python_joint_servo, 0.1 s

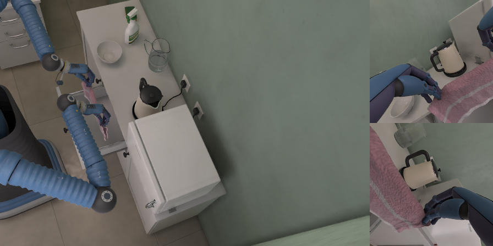R joints 68 44 -86 137 18 -116 76, 541 -182 991, 18 -42 -89, 97 -7 23, 0, tips 12 32 144, 25 44 142, 7 49 144, -10 42 138. L joints 72 49 -91 137 17 -71 99, 556 49 989, 24 -32 -92, -96 6 -27, 0, tips 15 -35 144, 23 -41 141, 8 -48 143, -10 -38 135. Torso joints 453. Camera 308 -900 2775, 32 28 -91, 88 -44 17
right.servo_j([1.192, 0.764, -1.503, 2.393, 0.320, -2.025, 1.323])
right.gripper.move(0.000)
right.move_thumb(0.012, 0.032, 0.144)
right.move_index(0.025, 0.044, 0.142)
right.move_middle(0.007, 0.049, 0.144)
right.move_ring(-0.010, 0.042, 0.138)
left.servo_j([1.250, 0.851, -1.584, 2.394, 0.301, -1.246, 1.721])
left.gripper.move(0.000)
left.move_thumb(0.015, -0.035, 0.144)
left.move_index(0.023, -0.041, 0.141)
left.move_middle(0.008, -0.048, 0.143)
left.move_ring(-0.010, -0.038, 0.135)
torso.move(0.453)

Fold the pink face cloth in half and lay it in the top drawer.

right.servo_j([1.152, 0.717, -1.552, 2.350, 0.304, -2.005, 1.377])
right.move_thumb(0.018, 0.068, 0.137)
right.move_index(0.018, 0.027, 0.133)
right.move_middle(0.005, 0.033, 0.136)
left.servo_j([1.204, 0.885, -1.621, 2.371, 0.271, -1.210, 1.696])
left.move_thumb(0.018, -0.069, 0.137)
left.move_index(0.018, -0.026, 0.133)
left.move_middle(0.005, -0.034, 0.136)
